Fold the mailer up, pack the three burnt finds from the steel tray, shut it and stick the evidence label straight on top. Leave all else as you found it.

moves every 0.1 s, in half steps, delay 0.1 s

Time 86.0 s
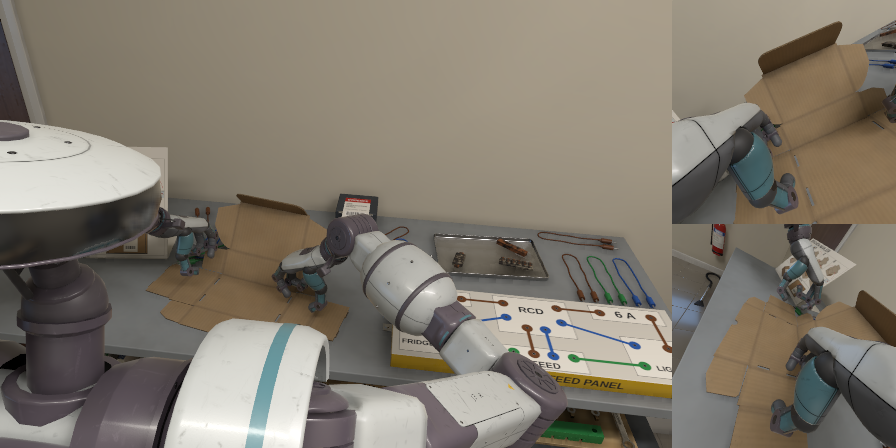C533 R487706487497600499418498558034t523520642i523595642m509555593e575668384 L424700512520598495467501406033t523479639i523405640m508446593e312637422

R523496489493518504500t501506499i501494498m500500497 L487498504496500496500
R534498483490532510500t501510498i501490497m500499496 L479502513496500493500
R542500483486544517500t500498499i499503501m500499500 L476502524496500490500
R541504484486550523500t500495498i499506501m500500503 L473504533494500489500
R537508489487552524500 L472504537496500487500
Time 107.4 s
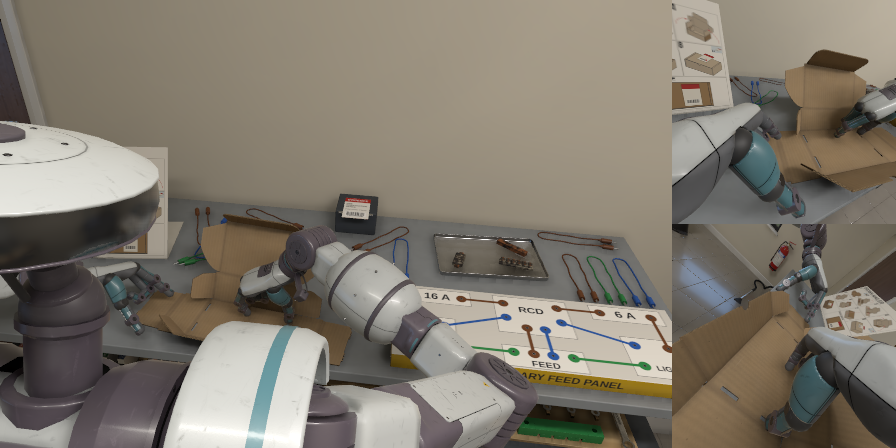C533 R466711482503598520402500519056t522503653i520603654m509555582e567673389 L402706478565574483475500403075t521507653i522377655m508446593e282636384

hold
L507510530497500497500
L517516551497500494500
L530520547497500494500
L540516528
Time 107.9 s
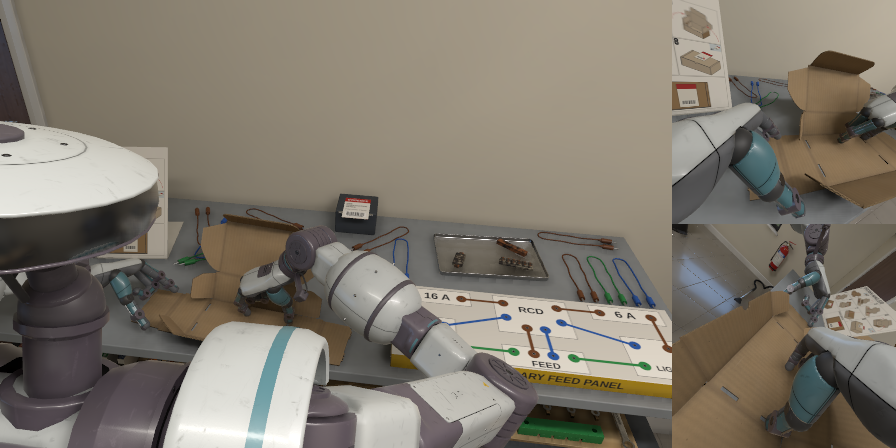C533 R466711482503598520402500519056t521503653i520603654m509555582e567673389 L404708484567572482475500403075t521507653i522377655m508446593e285639388

L545508508
L544500499
L541494493
L538490493
L538490496
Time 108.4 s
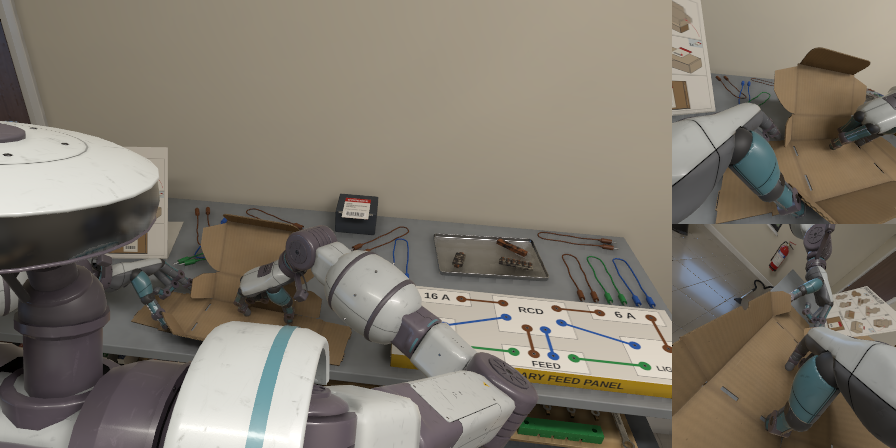C533 R466711482503598520402500519056t522503653i520603654m509555582e567673389 L416707484567572482475500403075t521507653i522377655m508446593e290643394

L540490494
L540496494
L542502494
L542510494t502501500
L544518493
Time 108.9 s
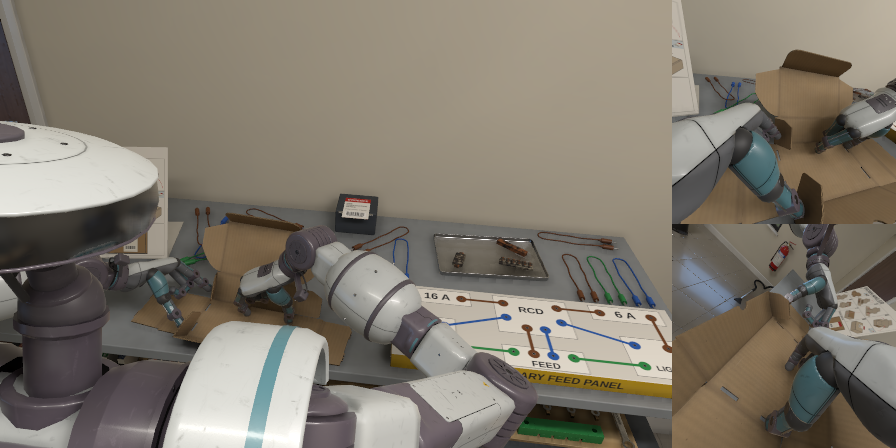C533 R466711482503598520402500519056t522503653i520603654m509555582e567673389 L427705481567572482475500403076t519507653i521377654m508446593e294647398

L542524494t504500500
L541524496t503499500
L531520497
L521514499e510510507
L510508501t499500500
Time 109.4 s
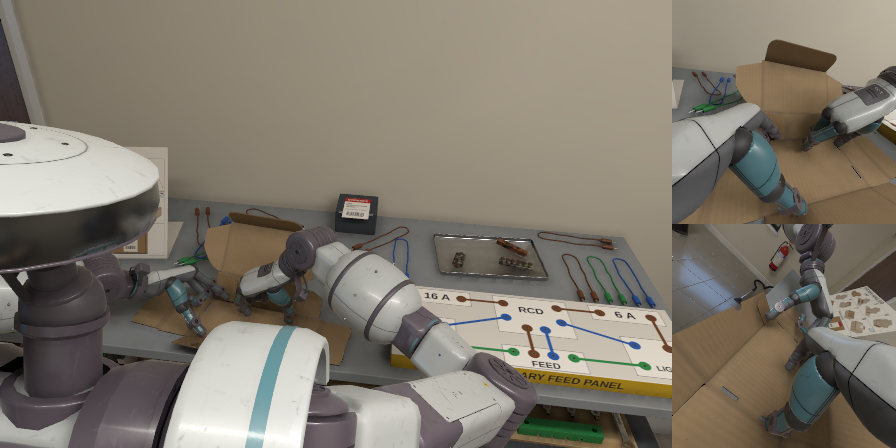C533 R466711482503598520402500519056t522503653i520603654m509555582e567673389 L435709479567572482475499403074t524506653i521377655m508446593e298652401

Lt499501500
Lt498501500
hold
hold
L482500510t498501499
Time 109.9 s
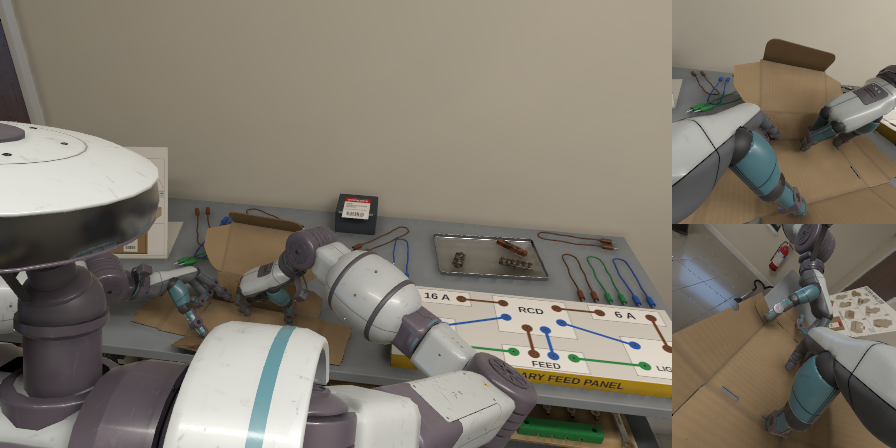C533 R466711482503598520402500519056t522503653i520603654m509555582e567673389 L436709479567572482475500403074t523506654i521378655m508446593e298652401

L459494516
L443490520t498501499i500499500
L438494520t498501500
L432500523
L431506521t500500501
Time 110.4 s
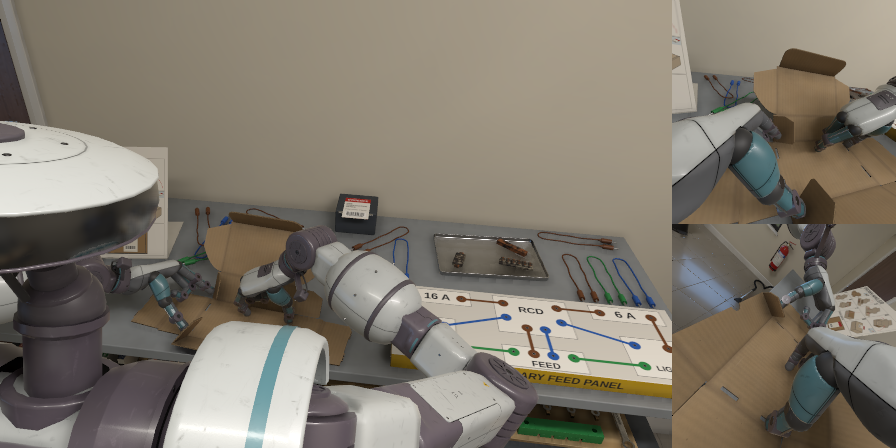C533 R466711482503598520402500519056t522503653i520603654m509555582e567673389 L423707482567572483475500403076t521508653i521376655m508446593e293647397

L431506513i500501500e472470472
L435504506t501499500e472474469
L460502503500500500500e482484479
L487504504e493494493
L500504506
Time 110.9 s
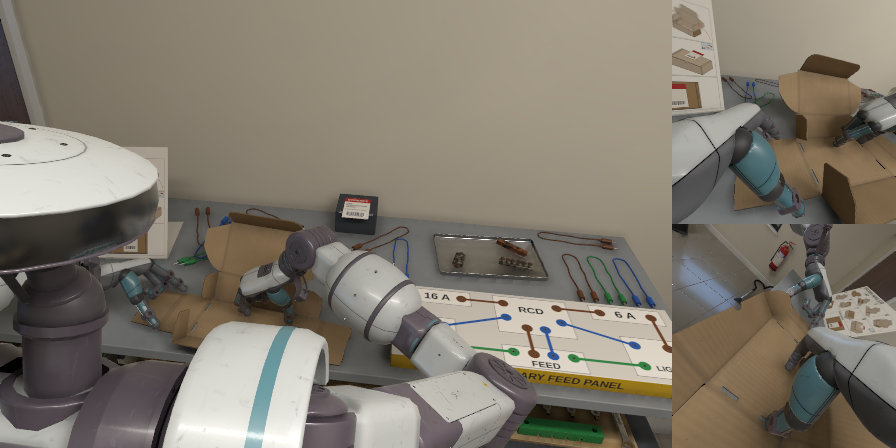C533 R466711482503598520402500519056t521503653i520603654m509555582e567673389 L409707483567572483475500403075t521507653i522378655m508446593e287640391

hold
L499504501500498500500
L494510489499488499500
L491516472497480497500
L490518462499476496500
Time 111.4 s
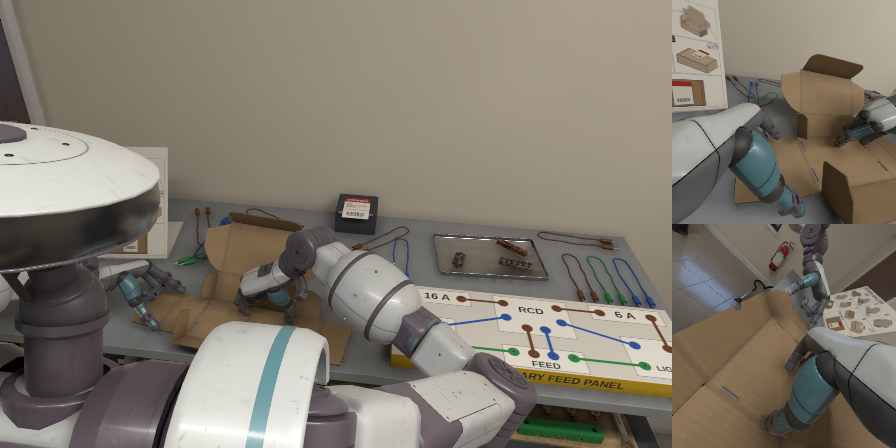C533 R466711482503598520402500519056t522503653i520603654m509555582e567673389 L408708481568572487481500402075t521507653i522378655m508446593e286639389

L490516462499476496500
L491516463499474496500
L506514472500478497500e493530462
L527514482
L541508493
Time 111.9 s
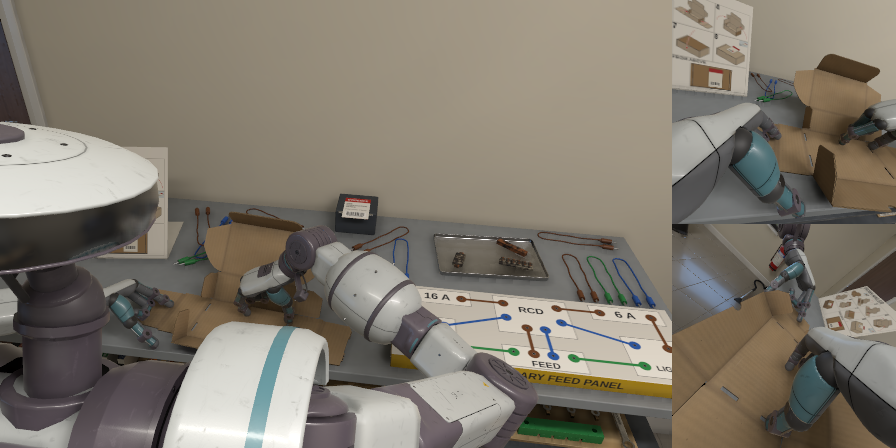C533 R466711482503598520402500519056t521503653i520603654m509555582e567673389 L409710471572569501501500400075t521507653i522378655m508446593e282646377

L544506499
L541496507
L537490514
L531484523
L527482533
